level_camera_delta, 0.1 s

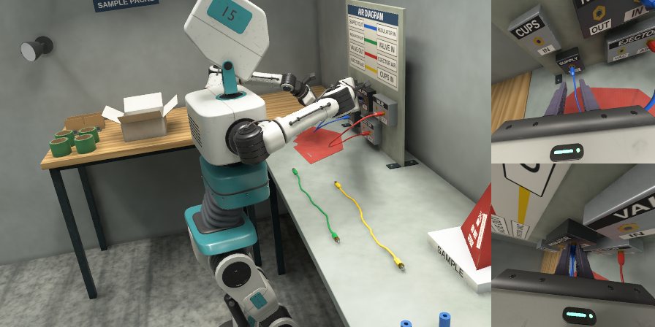R 404 591 1899, 44 42 80, 7 87 -49, 13. L 300 670 2055, 70 66 29, 15 26 -95, 32. Base. Camera 795, -5 39 92, 99 12 0

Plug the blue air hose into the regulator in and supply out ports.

R497500500501500500487 L501501500500500500500 B500500500
